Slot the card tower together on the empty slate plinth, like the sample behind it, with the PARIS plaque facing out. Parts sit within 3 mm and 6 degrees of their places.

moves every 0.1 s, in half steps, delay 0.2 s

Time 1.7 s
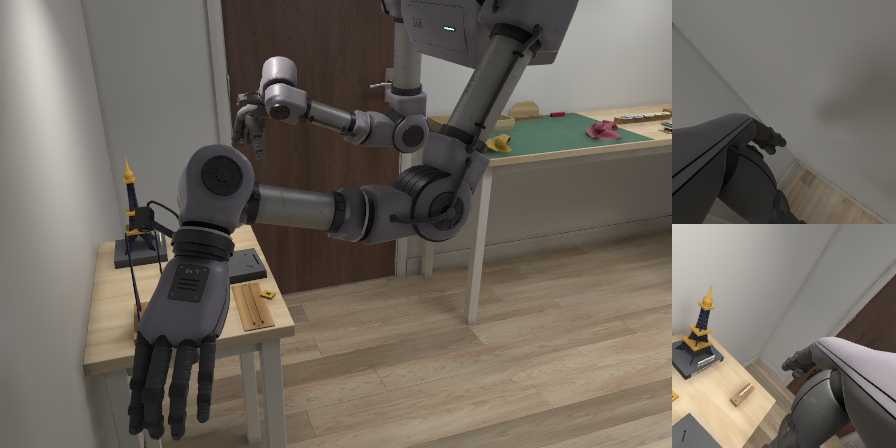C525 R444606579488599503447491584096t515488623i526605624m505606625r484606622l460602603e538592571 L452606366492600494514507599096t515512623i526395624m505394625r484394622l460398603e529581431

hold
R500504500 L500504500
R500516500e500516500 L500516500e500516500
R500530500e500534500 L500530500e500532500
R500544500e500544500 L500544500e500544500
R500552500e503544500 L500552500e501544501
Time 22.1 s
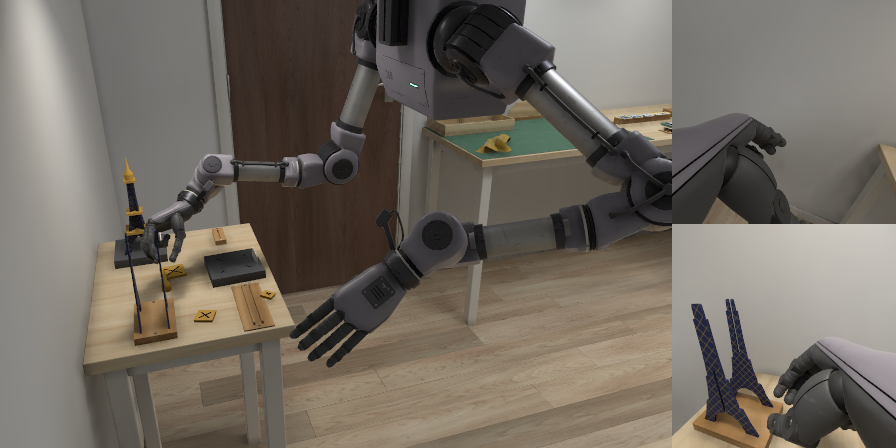C525 R398654530509575434406484469018t515530624i522563626m505564625r489540566l473537559e496617584 L491632434449577539561500579096t515512623i526395624m505394625r484394622l460398603e612581435

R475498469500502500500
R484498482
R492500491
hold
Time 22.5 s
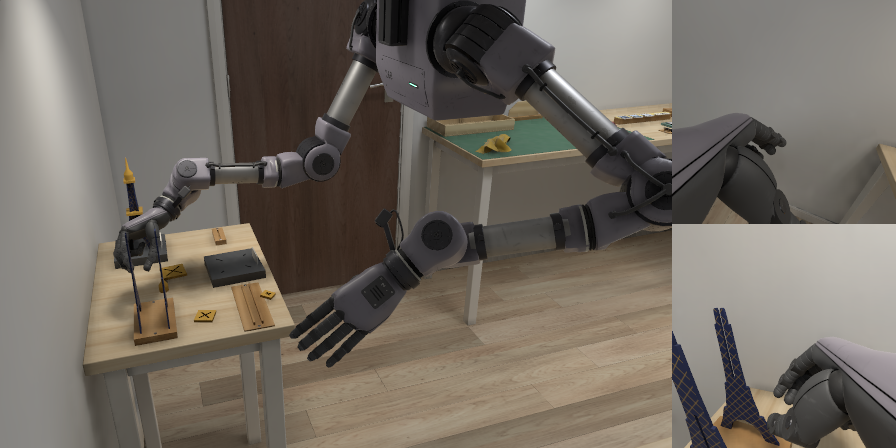C525 R389653519509574434406484469018t515530624i522563626m505564625r489540566l473537559e486611576 L491632435449577539561500579096t515512623i526395624m505394625r484394622l460398603e612581435

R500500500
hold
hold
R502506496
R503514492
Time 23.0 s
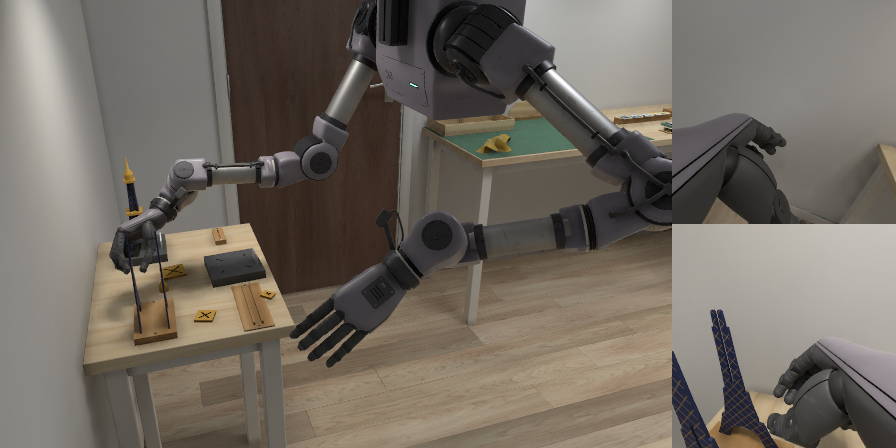C525 R388653518508574434406484470018t515530624i522563626m505564625r489540566l473537559e485611574 L491632435449577540561500579096t515512623i526395624m505394625r484394622l460398603e612581435

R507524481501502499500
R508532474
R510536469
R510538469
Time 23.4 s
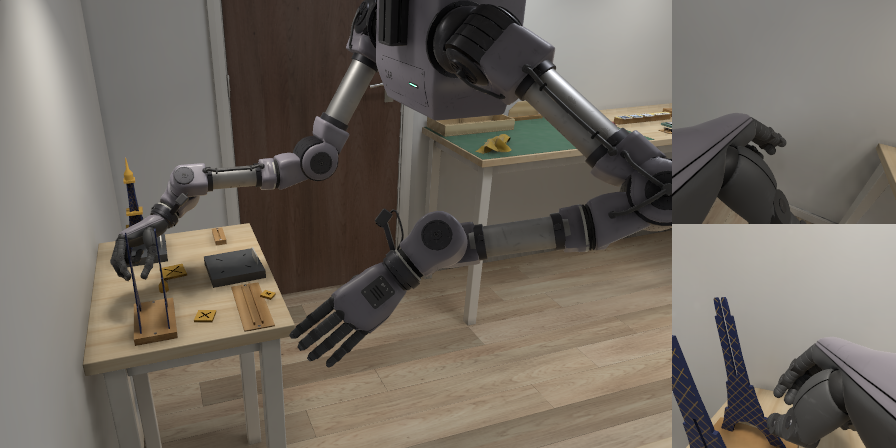C525 R388656516508575434406484470018t515530624i522563626m505564625r489540566l473537559e485610573 L491632435449577540561500579096t515512623i526395624m505394625r484394622l460398603e612581435

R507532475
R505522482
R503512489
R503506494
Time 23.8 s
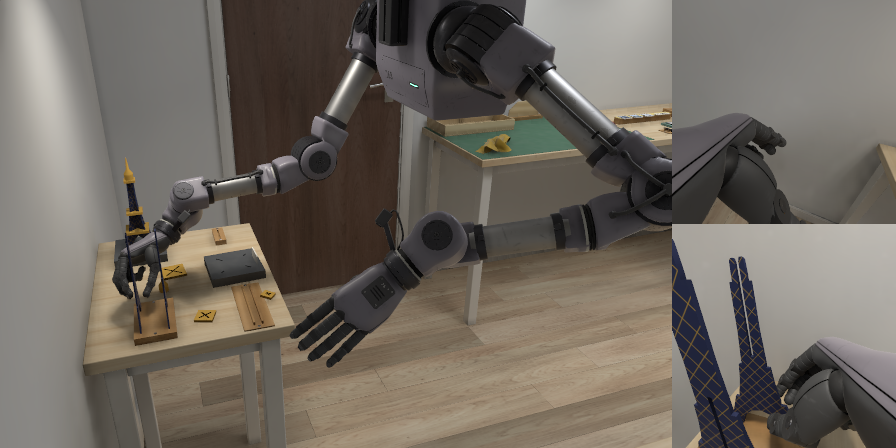C525 R391664510508575434406485471018t515530624i522563626m505564625r489540566l473537559e484609569 L491632435449577539561500579096t515512623i526395624m505394625r484394622l460398603e612581435

hold
R500502500
hold
hold
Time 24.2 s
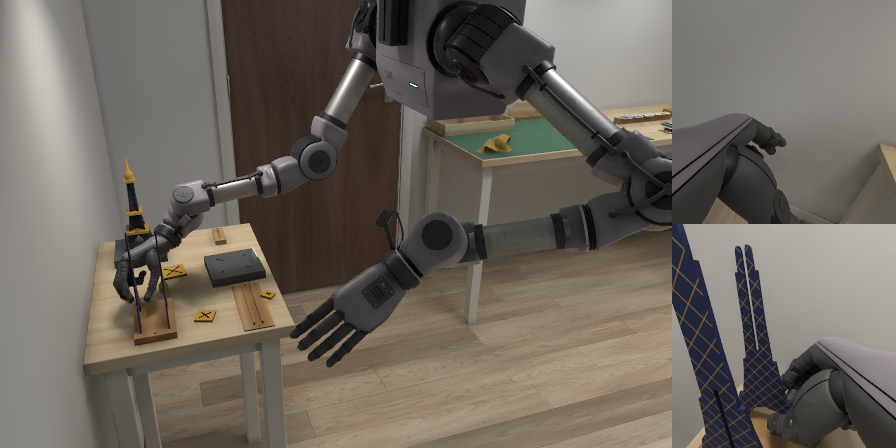C525 R391665508508575434406484471018t515530624i522563626m505564625r489540566l473537559e484608568 L491632435449577540561500579096t515512623i526395624m505394625r484394622l460398603e612581435

Rt500502500i500497500m500498500
Rt500505500i499494500m500495500
Ri499494500m500495500
Rt500505500i499493499m500495500
Rt500504500i499493499m500495500
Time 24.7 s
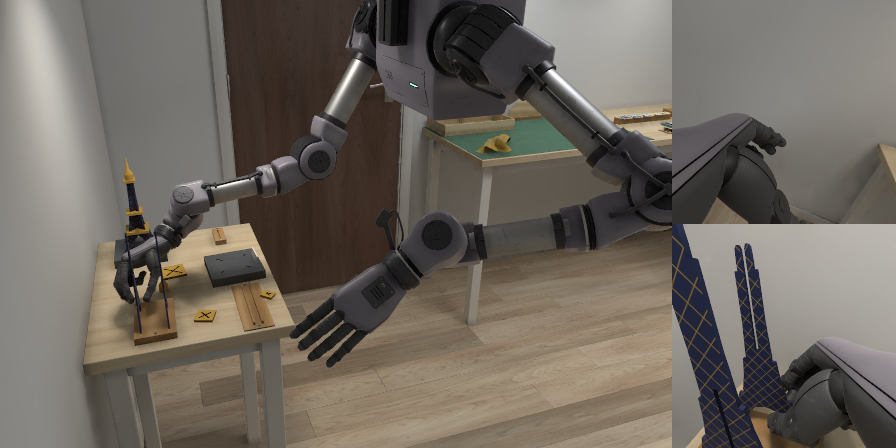C525 R391665508508575434406484471014t515532624i522560626m505562625r489540566l473537559e484608568 L491632435449577540561500579096t515512623i526395624m505394625r484394622l460398603e612581435

Rt500504500i499494500m500495500
R500500500t500504500i500500499m500495500
Rt500505500i500501499m500495500
Rt501507497i499492497m500497498
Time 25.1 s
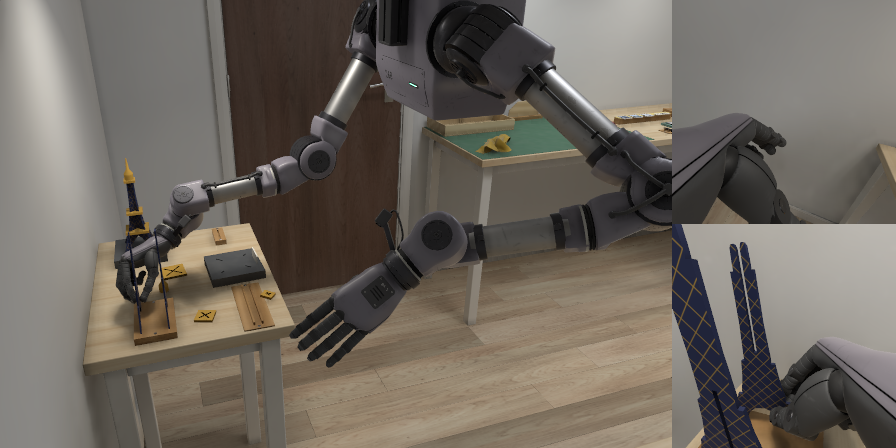C525 R391665508508575434406484471002t515538624i521554626m505555625r489540566l473537559e484608568 L491632435449577540561500579096t515512623i526395624m505394625r484394622l460398603e612581435

Rt502521491i499483495m500490494r500500498l500500498
Rt505534481i498477490m500484489r500500497
Rt505537479i498476489m500483489l500500497
Ri498476488m500483489r500500497
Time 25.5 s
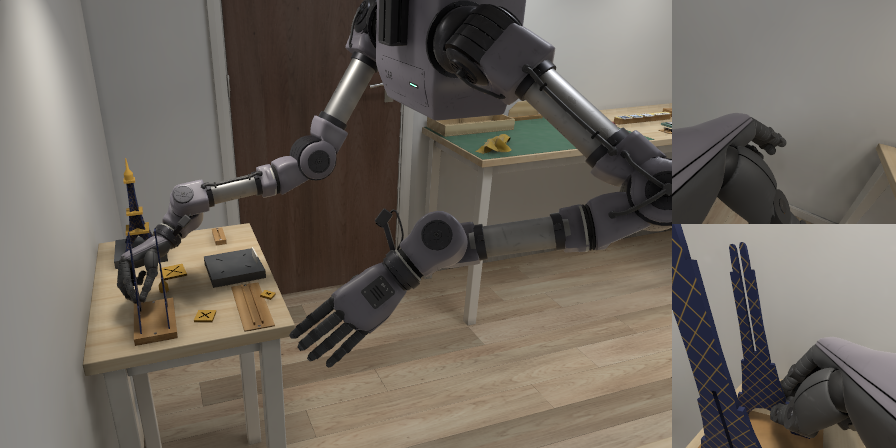C525 R391665508508575434406484471000t515540624i521553626m505553625r489540565l473538559e484608568 L491632435449577540561500579096t515512623i526395624m505394625r484394622l460398603e612581435

Rr500500497l500500498
Rt506536479l500500498
Rr500501497l500500498
hold
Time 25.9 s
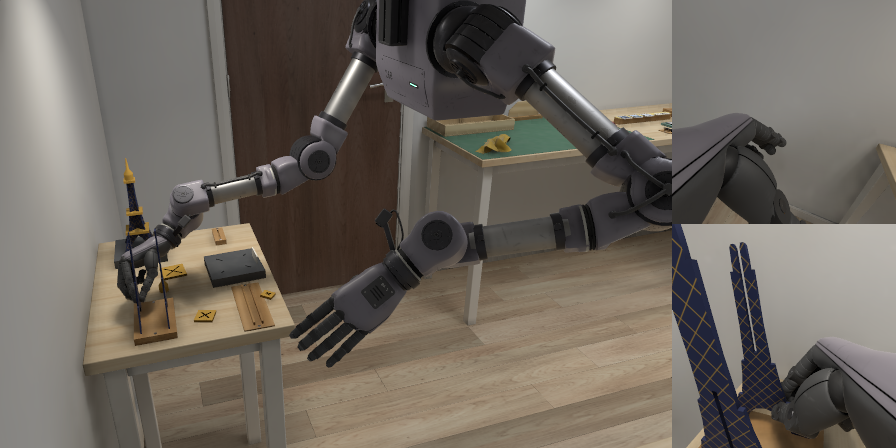C525 R391665508508575434406484471000t515541624i521553626m505552624r489540561l473538556e484608568 L491632435449577540561500579096t515512623i526395624m505394625r484394622l460398603e612581435

Rr500501497l500501498
R501494501
R501488501
R500474500i498475488r500501499l500501499
R500460500
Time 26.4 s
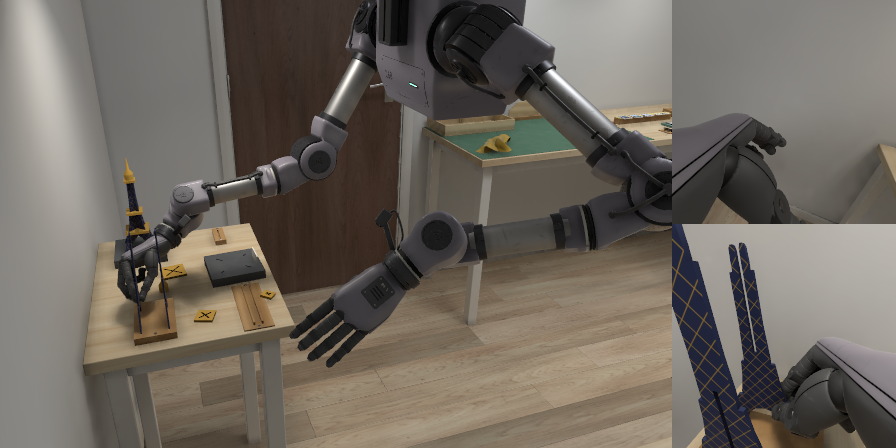C525 R391665508508575434406485471000t514541624i521553626m505552625r488541557l473538553e484608568 L491632434449577540561500579096t515512623i526395624m505394625r484394622l460398603e612581435

R497446500
R496444501t508535480m500481488r500501499l500501499
R496452501
R494466500
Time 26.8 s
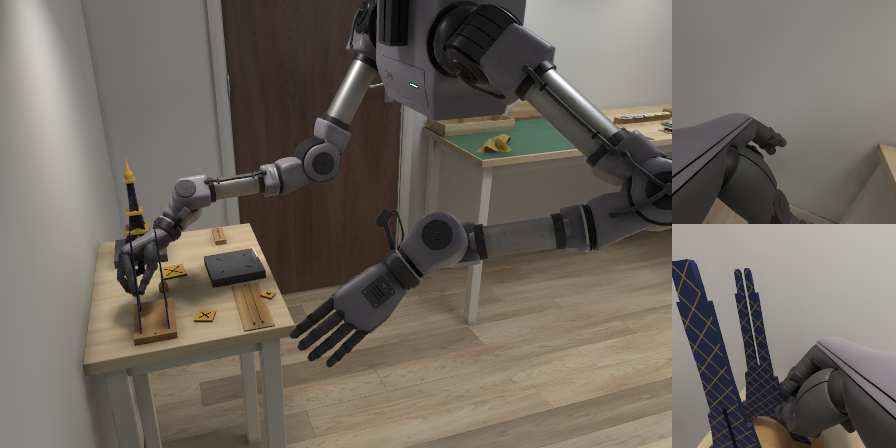C525 R391660508509575435406485471000t511542623i521554627m505553625r488542556l472539552e486609567 L492632435449577540561500579096t515512623i526395624m505394625r484394622l460398603e612581435

R496476498
Rt507530482m500485491
Ri499482490m500486491
Rt507529482m500485491
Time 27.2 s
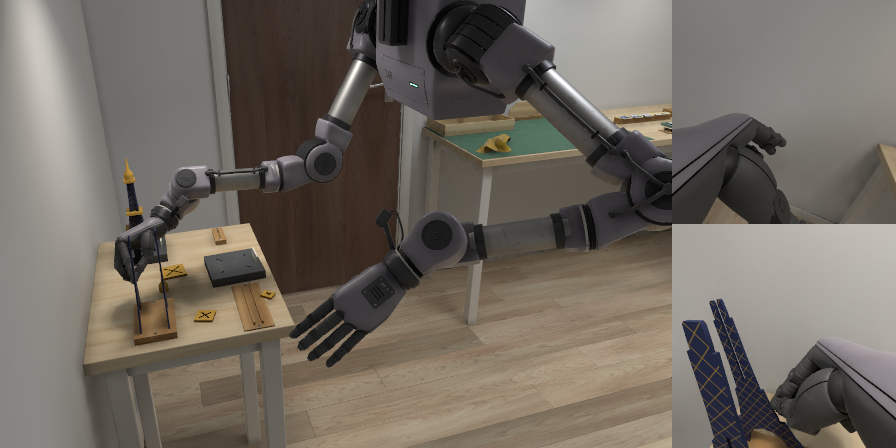C525 R391654509508575434406484471000t514548621i520548625m505549623r488543555l472540551e487610567 L491632435449577540561500579096t515512623i526395624m505394625r484394622l460398603e612581435

hold
hold
hold
R500502497
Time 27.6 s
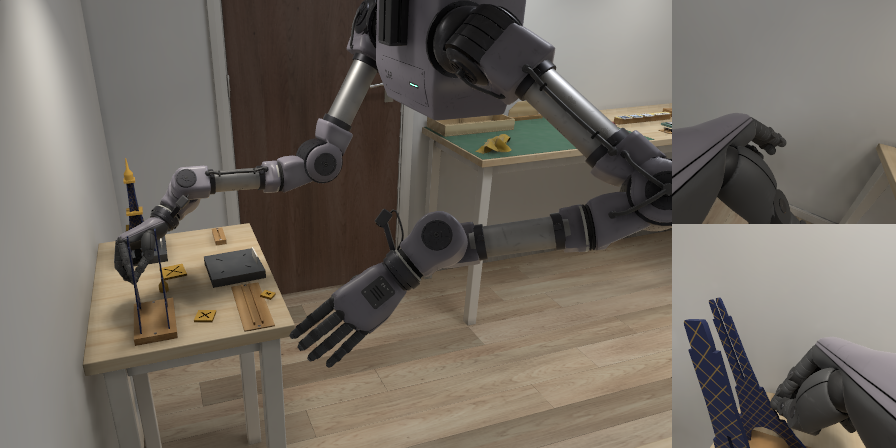C525 R391654508508575434406484471000t513548621i521548625m505550624r488543555l472540551e487610567 L491632435449577540561500579096t515512623i526395624m505394625r484394622l460398603e612581435

Rt506525485i499484492m500486492l500501499
Rt505518490i499488495m500491495r500501498l500501498
Rt503510494i499493497m500495497
Rt502501498i500497499m500499500r500501498l500501498
Rt500494501i500501501m500503502r500501499
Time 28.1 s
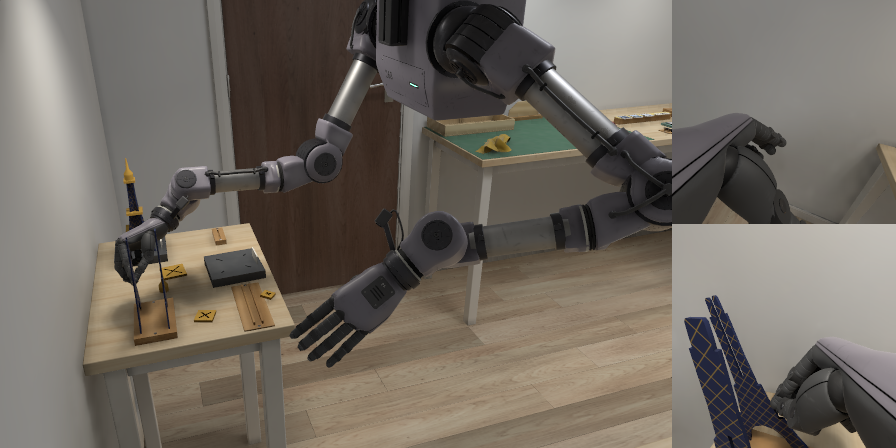C525 R391654508508575434406484471000t513548621i521549625m505550624r488543555l472541550e487610567 L491632435449577540561500579096t515512623i526395624m505394625r484394622l460398603e612581435

Rt500494501r500500502l500499502
Rr500499504l501498504
R500502503t500497500m500501500r500498505l501498504
R498504504l500499503
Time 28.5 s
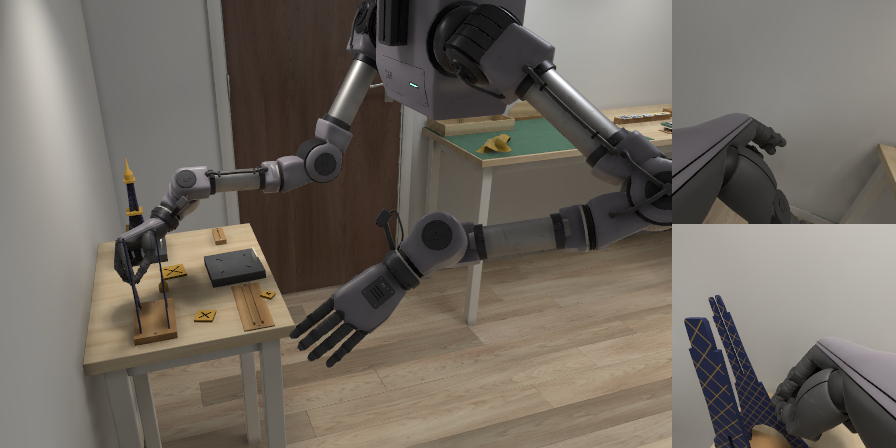C525 R391654508508575434406484471000t513544621i521551626m505553626r488544554l472541549e487610567 L491632435449577540561500579096t515512623i526395624m505394625r484394622l460398603e612581435

R498506507t502513495i499493498m500493496r500499503l500499503
R498506507t504526486i499486493m500486491r500500501l500500501
R498506510t505531481i499482490m500483489r500500499l500500499
R497506511t504523488i499487494m500488493r500501497l500501498
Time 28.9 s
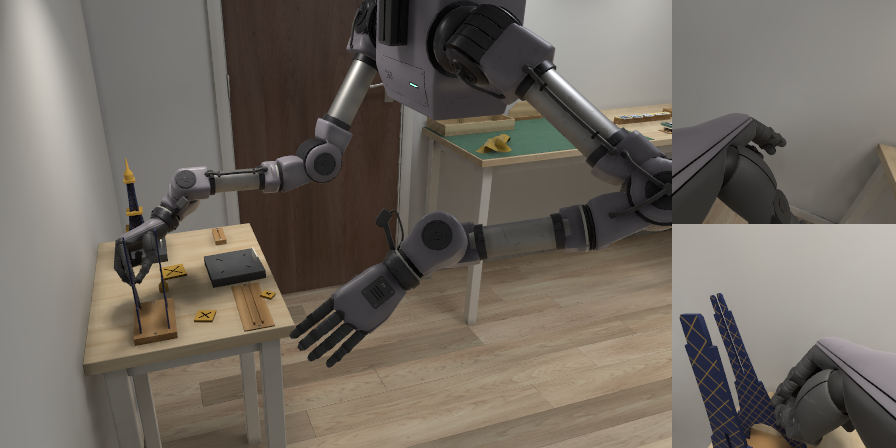C525 R391655509508575434406484471000t512542621i521550626m505552625r488542559l473539554e487610568 L491632435449577540561500579096t515512623i526395624m505394625r484394622l460398603e612581435

R495506510t504513493i499493498m500492496l500501498
R497506508t503505497i500498500m500496498r500501498l500501498
R497504508t502497500i500501500m500500501r500501498l500501498
R495504513t501494501i500503500m500502501r500501498l500501498
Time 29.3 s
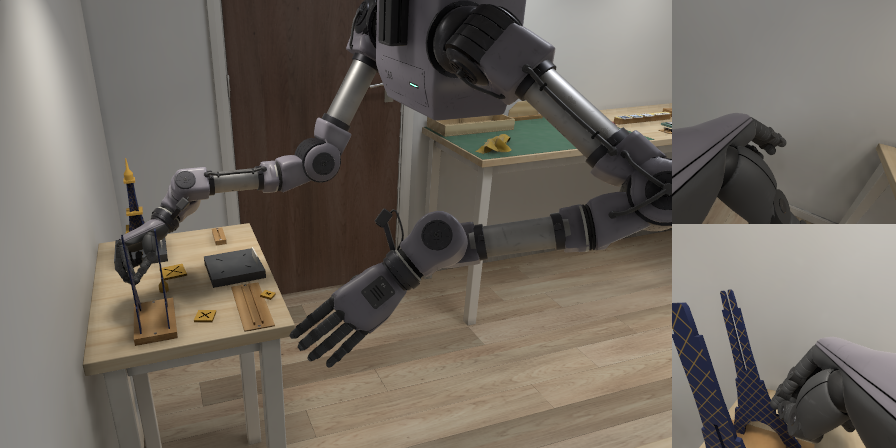C525 R390656511508575434406485471000t512547619i521549625m505552625r488542557l472540552e486610569 L491632435449577540561500579096t515512623i526395624m505394625r484394622l460398603e612581435

R494500517m500502501r500500501l500500501
R494498517r500499503l500499502
R497500511m500499500r500498504l500498503
R498500507l500499503
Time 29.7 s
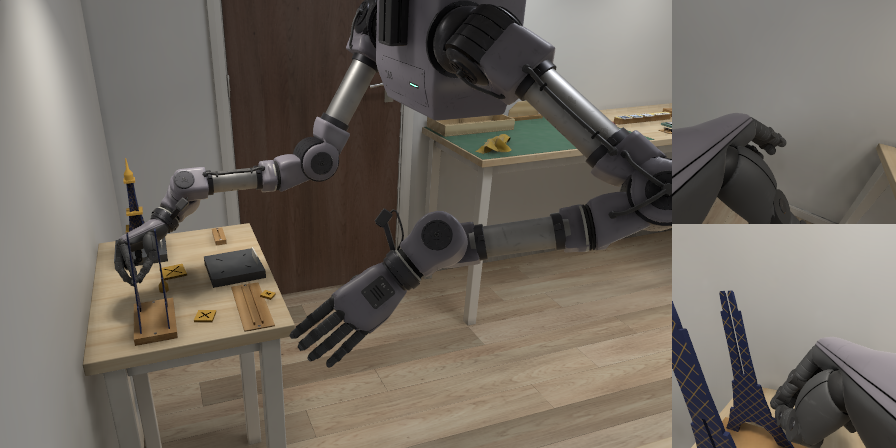C525 R389657514508575434406484471000t512540620i521548625m505553626r488543555l472541550e485610571 L491632435449577540561500579096t515512623i526395624m505394625r484394622l460398603e612581435

Rt501491501i501506502r500498508l501498507
R500500500t501493501m500499500
Rt501494502
Ri500501500m500499500
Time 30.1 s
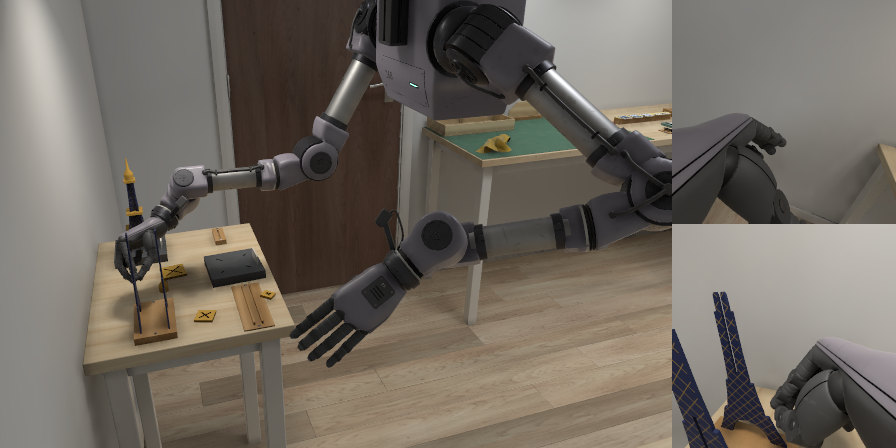C525 R388657516508575434406484471000t512538621i521549625m505552626r489541561l473539555e485610572 L491632435449577540561500579096t515512623i526395624m505394625r484394622l460398603e612581435

Rt501498502i501509500m500509500
Rt501497501i501513501m500512500
Ri501513501
Ri500504499
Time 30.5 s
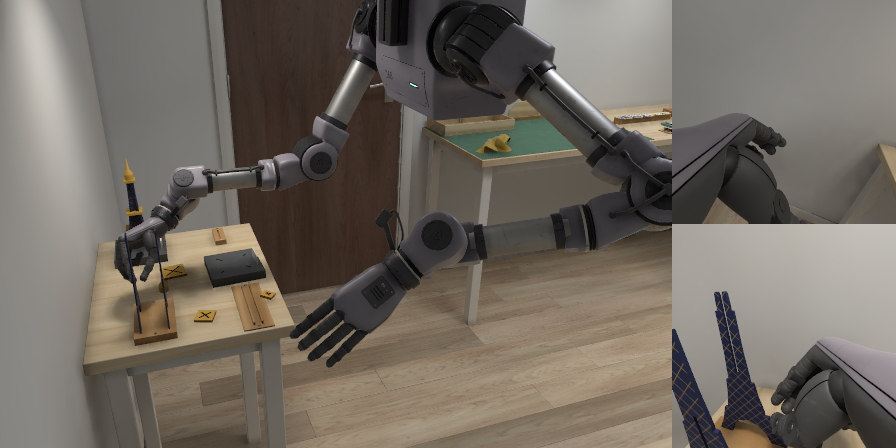C525 R389657515508575434406484471008t513531623i521555626m505553626r489540566l473537559e485610572 L491632435449577540561500579096t515512623i526395624m505394625r484394622l460398603e612581435

hold
Rt501500501i500498499
hold
Rt501501501
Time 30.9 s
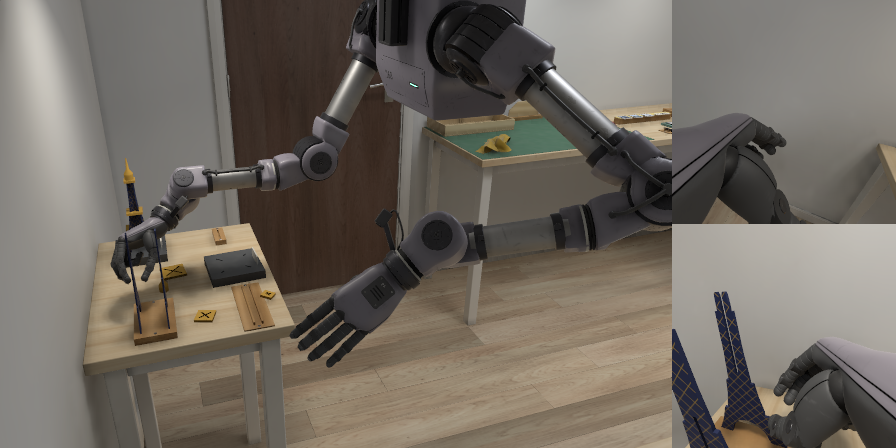C525 R389657515508575434406484471020t515529624i522564626m505564626r489540566l473537559e485610572 L491632435449577540561500579096t515512623i526395624m505394625r484394622l460398603e612581435

Ri500499499
Rt500501500
hold
R500502497
R502508493
R505518485
R510528475
R509532471
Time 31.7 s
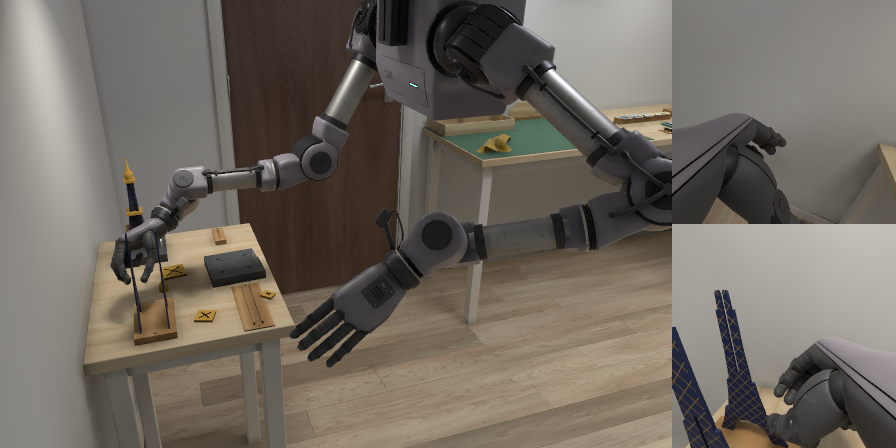C525 R389658515508575434406484471018t515530624i522563625m505564626r489540566l473537559e485610572 L491632435449577540561500579096t515512623i526395624m505394625r484394622l460398603e612581435

R507528475
R505518485
R503510492
R502506496
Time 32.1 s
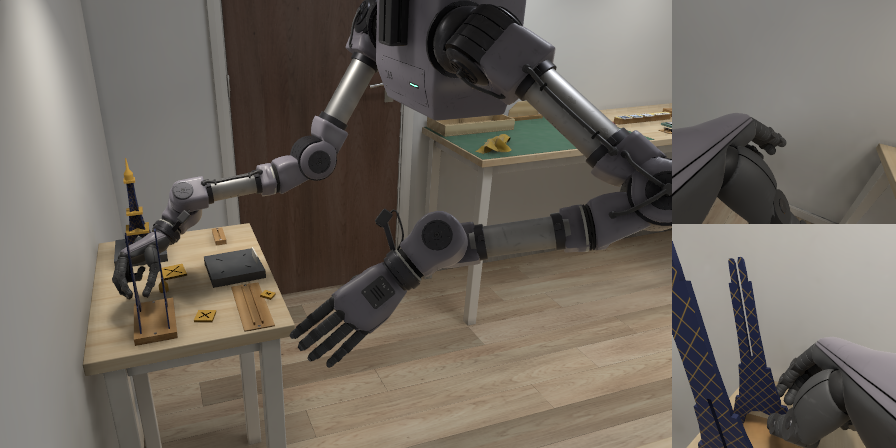C525 R390664509508575434406485471018t515530624i522563625m505564626r489540566l473537559e484608568 L491632435449577539561500579096t515512623i526395624m505394625r484394622l460398603e612581435

hold
hold
hold
hold
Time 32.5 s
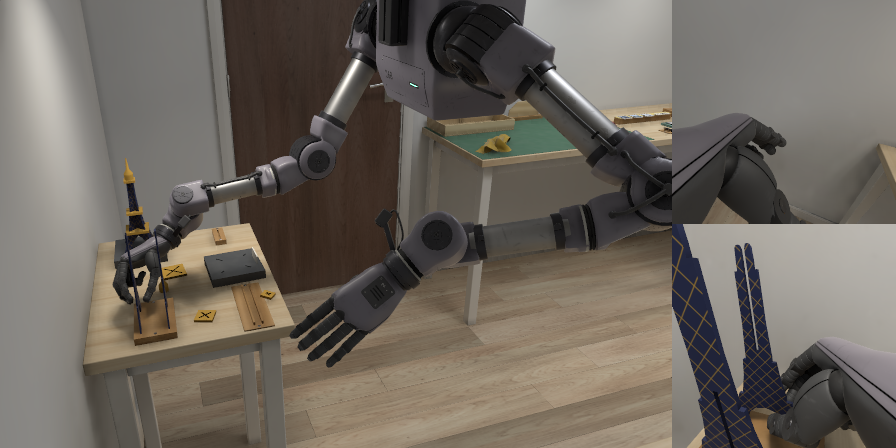C525 R391665508508575434406484471018t515530624i522563625m505564626r489540566l473537559e484608568 L491632435449577540561500579096t515512623i526395624m505394625r484394622l460398603e612581435

Rt500501500m500497499
Rt500504500i500496500m500494499
hold
Rt500504500i500496500m500495500
Rt500504500i500496500m500496500
Rt500504500i500496500m500496500
Rt500504500i500496500m500495500
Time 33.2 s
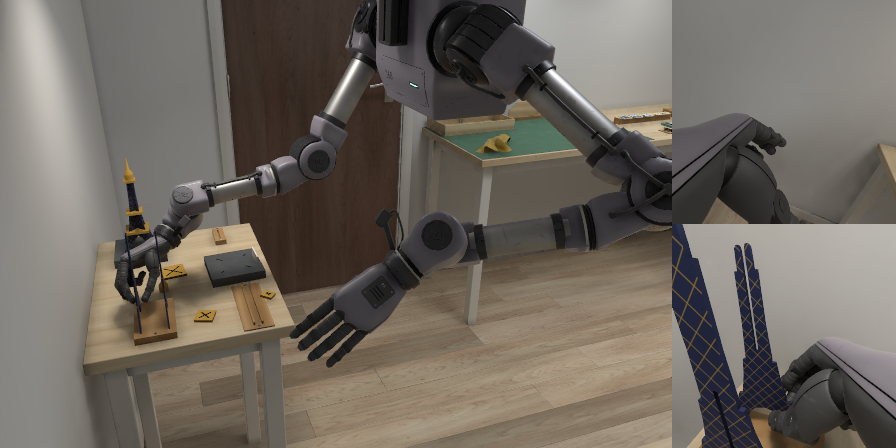C525 R391665508508575434406484471009t515534624i522559625m505557625r489540566l473537559e484608568 L491632435449577540561500579096t515512623i526395624m505394625r484394622l460398603e612581435

Rt500504500i500496500m500495500
Rt500504500i500496500m500500501
Rt500501500i500499500m500499500
Rt502515494i499493497m500492495r500500498l500500499
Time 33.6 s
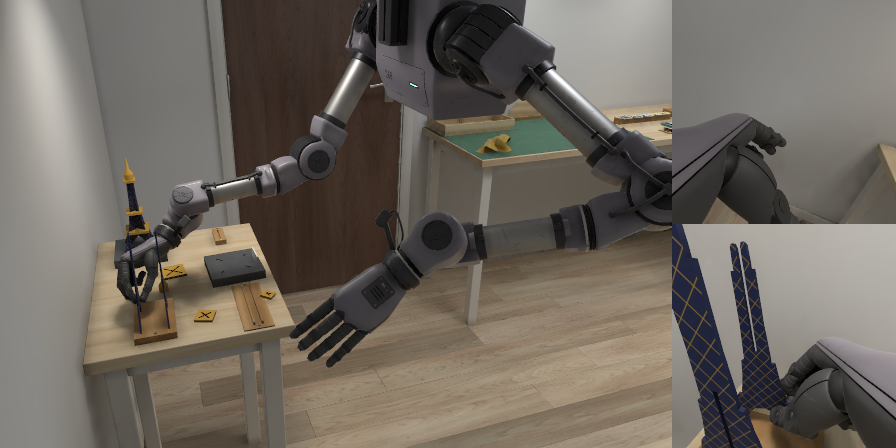C525 R391665508508575434406484471001t515538625i521555625m505553626r489540566l473537559e484608568 L491632435449577540561500579096t515512623i526395624m505394625r484394622l460398603e612581435

Rt504529485i499486493m500485490r500500497l500500497
Rt505537478i498481490m500481487
Rt505536479m500481488r500500497
Rt505535480r500500497l500500498
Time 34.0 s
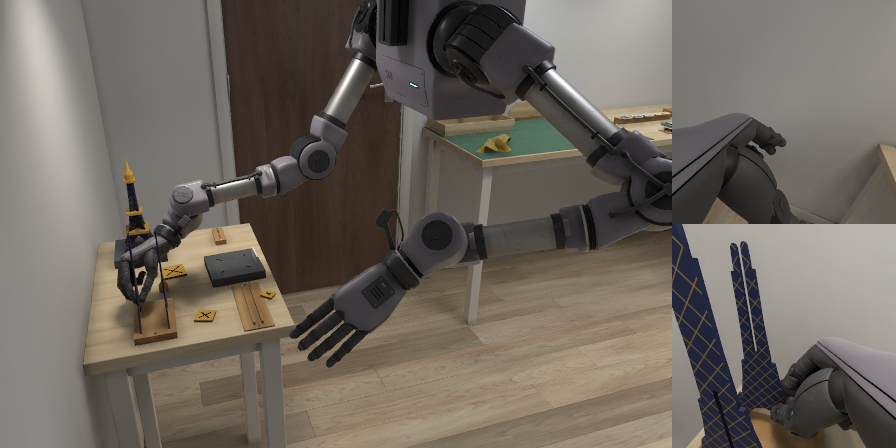C525 R391665508508575434406484471000t515540624i521554625m505552625r489540565l473537559e484608568 L491632435449577540561500579096t515512623i526395624m505394625r484394622l460398603e612581435

Rl500500498
Rr500500497l500500498
Rl500501498
R500498500
R500496500r500501498l500501498
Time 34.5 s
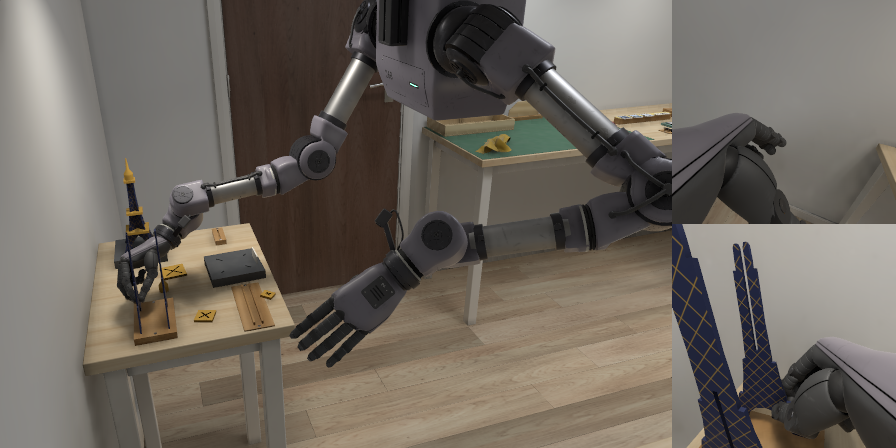C525 R391665508508575434406484471000t515541623i521553625m505552625r489540560l473538554e484608568 L491632435449577540561500579096t515512623i526395624m505394625r484394622l460398603e612581435

R500490500
R500486500
R500482500r500501499l500501499
R500480500499500499500
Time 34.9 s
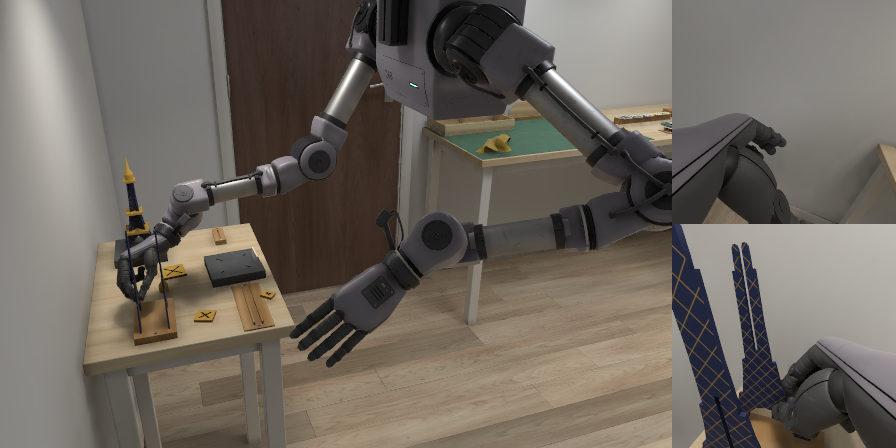C525 R391664508508575434406484471000t515541623i521553625m505552625r488541557l473539552e484608568 L491632435449577540561500579096t515512623i526395624m505394625r484394622l460398603e612581435

R500482500
R500490500t506535480r500501499l500501499
R500496500
hold
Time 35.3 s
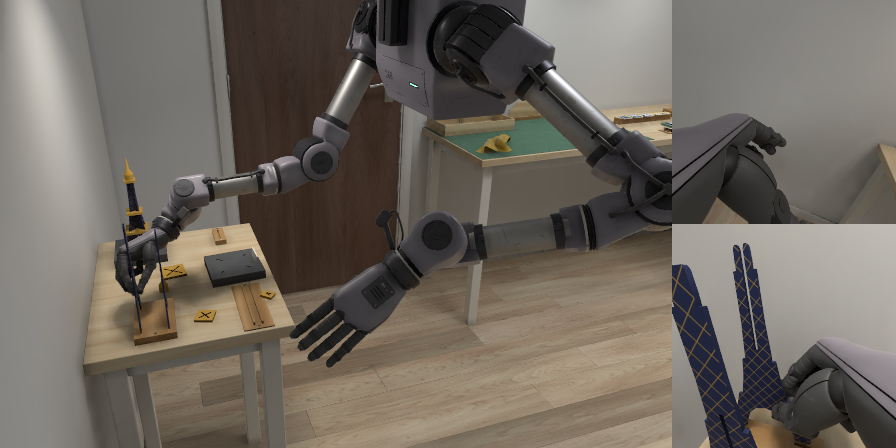C525 R391660508508574434406485471000t515541623i521553625m505552625r488542557l472540551e485609567 L491632435449577540561500579096t515512623i526395624m505394625r484394622l460398603e612581435

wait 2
R500494500
R500486500
R500480500
R501478501
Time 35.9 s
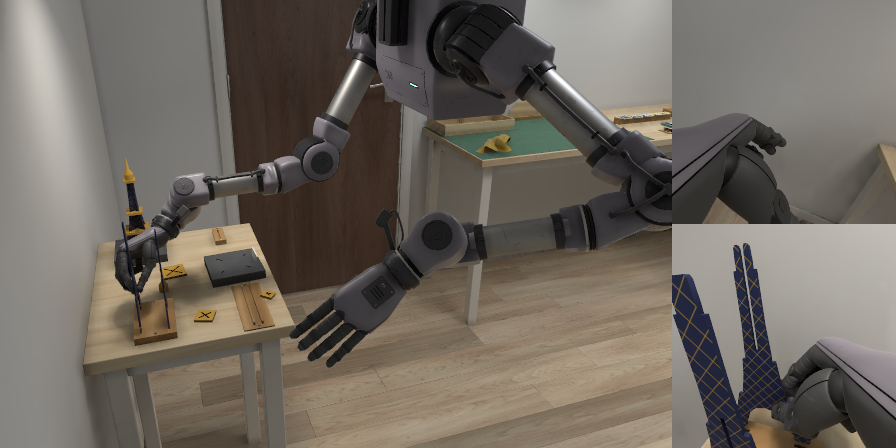C525 R391659508508574434406485471000t515541623i521553625m505552625r488543556l472540551e486609567 L491632435449577540561500579096t515512623i526395624m505394625r484394622l460398603e612581435

R500480500
R500486500
R499490499
hold
